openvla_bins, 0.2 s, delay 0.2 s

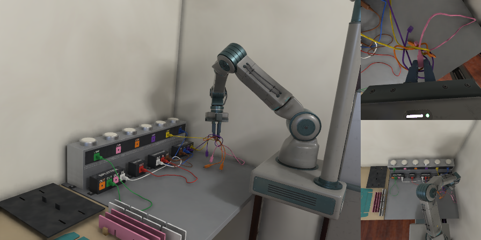R 183 81 1543, -4 100 -3, 98 4 18, 12. Camera 573, 8 -97 -22

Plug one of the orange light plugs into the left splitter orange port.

128 128 127 128 128 128 16
